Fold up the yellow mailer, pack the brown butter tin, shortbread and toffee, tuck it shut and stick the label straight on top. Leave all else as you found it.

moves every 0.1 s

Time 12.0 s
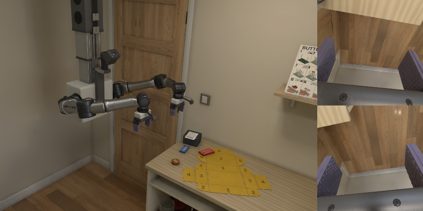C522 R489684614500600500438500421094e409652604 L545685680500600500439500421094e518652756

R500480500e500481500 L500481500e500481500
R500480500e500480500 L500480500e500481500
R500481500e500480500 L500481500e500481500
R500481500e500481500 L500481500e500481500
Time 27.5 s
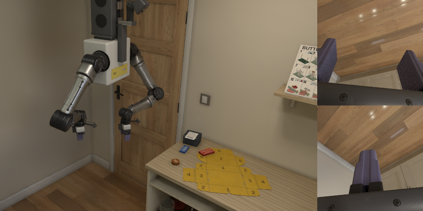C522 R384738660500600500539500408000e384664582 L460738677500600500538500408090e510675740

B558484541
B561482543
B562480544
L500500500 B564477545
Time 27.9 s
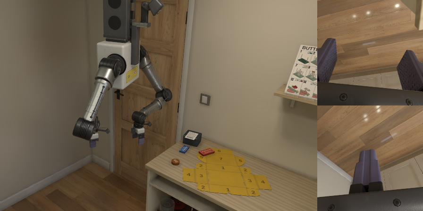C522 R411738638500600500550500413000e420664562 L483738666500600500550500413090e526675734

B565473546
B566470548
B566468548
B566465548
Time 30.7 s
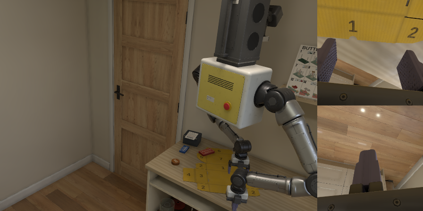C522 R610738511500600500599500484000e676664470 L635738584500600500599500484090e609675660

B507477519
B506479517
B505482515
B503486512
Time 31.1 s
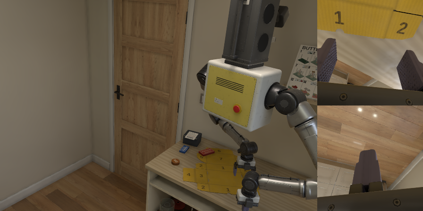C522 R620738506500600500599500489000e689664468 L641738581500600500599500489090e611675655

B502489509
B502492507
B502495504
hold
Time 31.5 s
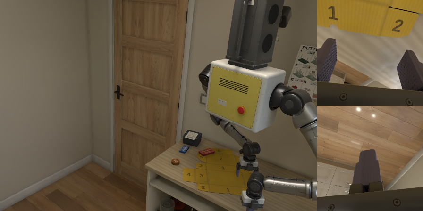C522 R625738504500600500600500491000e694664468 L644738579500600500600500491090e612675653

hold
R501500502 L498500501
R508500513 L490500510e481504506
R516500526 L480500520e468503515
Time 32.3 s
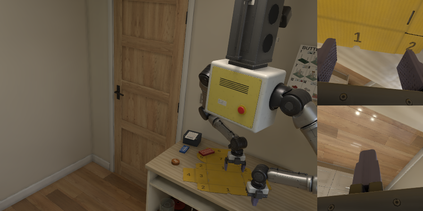C522 R639738524500600500600500491000e701667478 L628738595500600500600500491090e593672667

R532500550 L460500539e460479531
R533500550 L463500537e462477527
R532501551 L477500523
R532500551 L491501508
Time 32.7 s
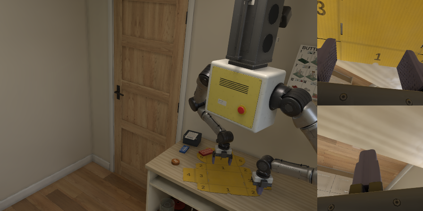C522 R652738546500600500600500491000e708668490 L614737610500600500600500491090e579663678

R533500549e515501533 L500501499
R533500550e515500534
R532500551e513499535
R529500547e510499532
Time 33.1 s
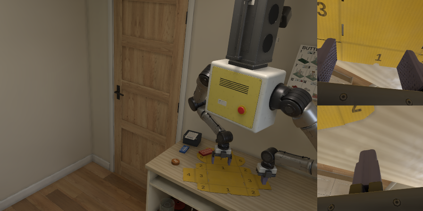C522 R667738567500600500600500491000e715669505 L614738610500600500600500491090e578663678

R519499529e506499520
R506500510
hold
hold
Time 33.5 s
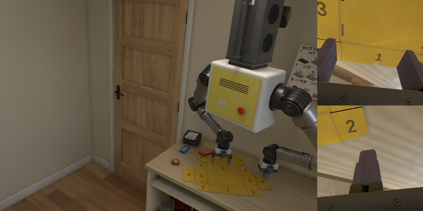C522 R672738575500600500600500491000e716669510 L614738610500600500600500491090e578664678

L502514499
L503529497
L505543495e510515484
L506549496e513516481
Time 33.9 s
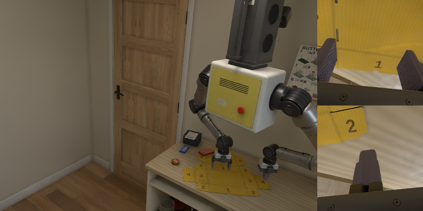C522 R671738575500600500600500491000e716669510 L615749608500600500600500491090e580668674

R501500500 L506545496e511516481
L504535497e507513483
L502523498e504509488
L501515500
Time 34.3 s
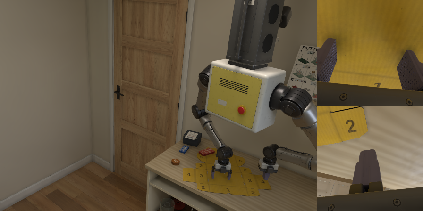C522 R672738575500600500600500491000e716668510 L617764607500600500600500491090e584673667

L500512500
L500511500
L500510500
hold
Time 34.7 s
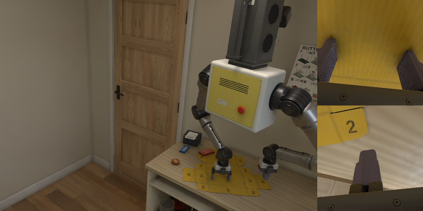C522 R672738575500600500600500491000e716668510 L617766607500600500600500491090e584674665

hold
hold
R502508500
R504519502
R506529504
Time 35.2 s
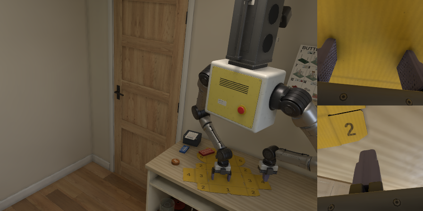C522 R672742576500600500600500491000e715669511 L617766607500600500600500491090e584674665

R507534505
R507537505
R506536503
R504531502e491507509
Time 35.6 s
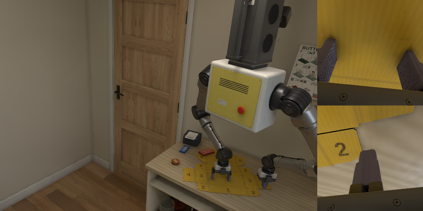C522 R675757578500600500600500491000e710673514 L617766607500600500600500491090e584674665

R502524500e493505508
R499519500e493505506
R496515499
R495508499
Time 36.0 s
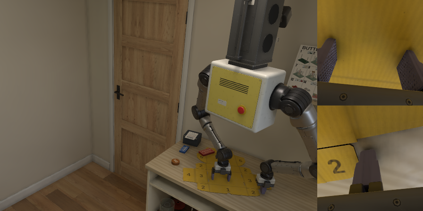C522 R674767579500600500600500491000e707676518 L617766607500600500600500491090e584674665

R495502498
R494500499
R494499500
R496498500
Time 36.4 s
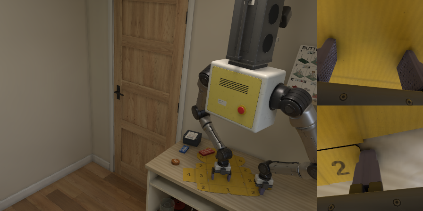C522 R673767579500600500600500491000e706677518 L617766607500600500600500491090e584674665

R496496500
R496492500
R495488500
R493484500
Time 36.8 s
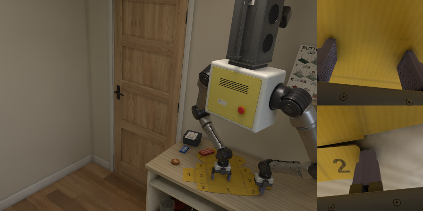C522 R672764579501600499600499491000e706676517 L617766607500600500600500491090e583674665

R490481500501500501500
R486479500
R481479501
R476482501
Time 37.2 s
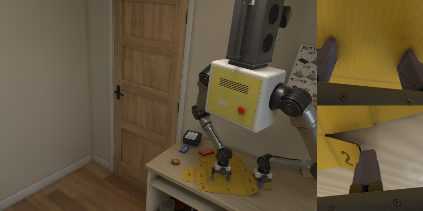C522 R668755579501600500600499491000e708676516 L617766607500600500600500491090e583674665

R472485501e494504505
R469490501
R468497501
R468504501
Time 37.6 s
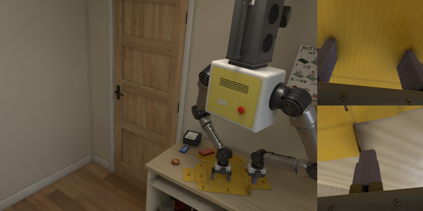C522 R657749580500600500600500491000e704678518 L617766607500600500600500491090e583674665

R469511501
R472513502
R474517501
R480521500
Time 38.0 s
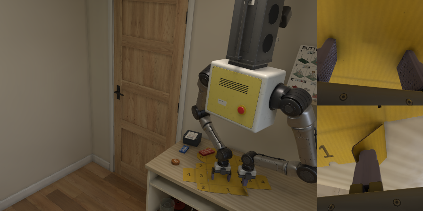C522 R646754581500600500600500491000e695683522 L617766607500600500600500491090e584674665

R484523500
R491521500
R496514499
R502496498e505498502
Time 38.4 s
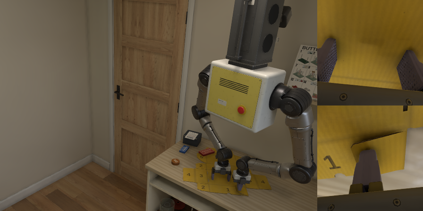C522 R639764582500600500600500491000e688685524 L617766607500600500600500491090e584674665

R508478498
R519466498
R525463497
R525470497
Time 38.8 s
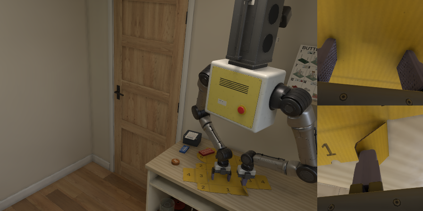C522 R646752581500600501600500491000e697682521 L617766607500600500600500491090e584674665

R518480498
R510490498
hold
hold
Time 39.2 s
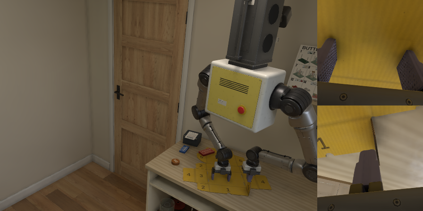C522 R651746580500600500600500491000e701679519 L617766607500600500600500491090e584674665

hold
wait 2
R501500499
hold
hold
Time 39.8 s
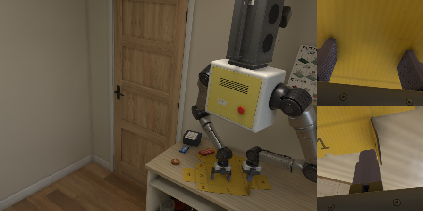C522 R651746580500600500600500491000e701679519 L617766607500600500600500491090e584674665

R513499499
R526497501
R538498507e522487501
R542501514
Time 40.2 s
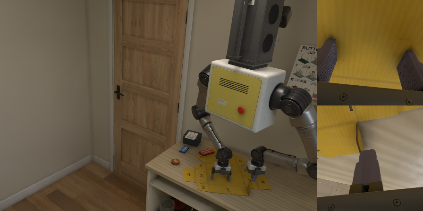C522 R660746582500600500600500491000e707676518 L617766607500600500600500491090e584674665

R545503520
R543505522
R542506524
R542506524
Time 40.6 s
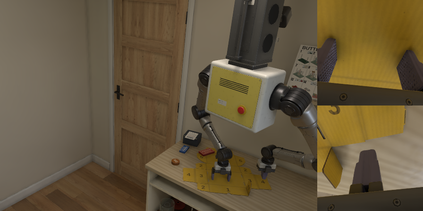C522 R679747591500600500600500491000e713672523 L617766607500600500600500491090e584674665

R542506524
R541508523e508491520
R535519520e502496521
R528530515
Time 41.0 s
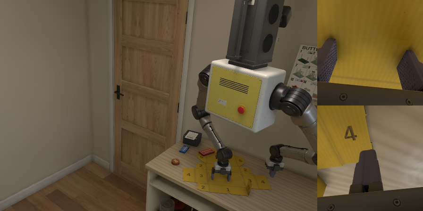C522 R694751600500600500600500491000e716669531 L617766607500600500600500491090e584674665

R514533507
R505529502
R499524499
R496517499
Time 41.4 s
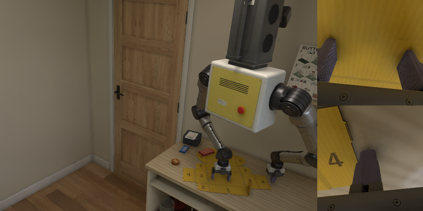C522 R700765603500600500600500491000e711672536 L617766607500600500600500491090e584674665

R495509499
R495503499
R494500499
R493500499
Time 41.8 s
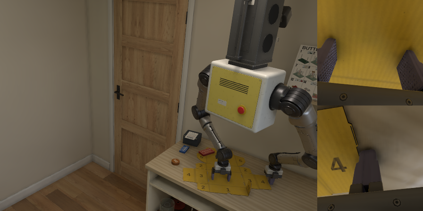C522 R697767603500600500600500491000e708674537 L617766607500600500600500491090e584674665

R495498499
R497496499
R497492499
R496489499
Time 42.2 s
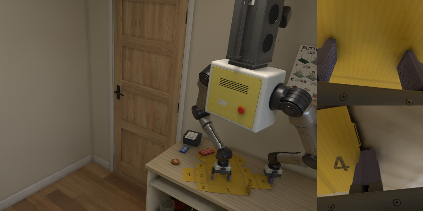C522 R696765604501600500600499491000e709673536 L617766607500600500600500491090e584674665

R493484499
R490480499
R485478499
R481479500e506496498
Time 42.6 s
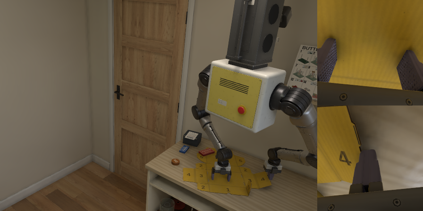C522 R695758604501600500600499491000e712672534 L617766607500600500600500491090e583674665

R475481500
R471483500
R468488501
R469493504
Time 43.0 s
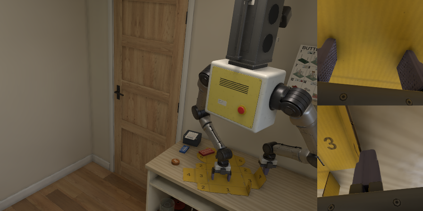C522 R684749605501600500600499491000e712672534 L617766607500600500600500491090e583674665

R481493520
R496492540
R504495553
R503504551
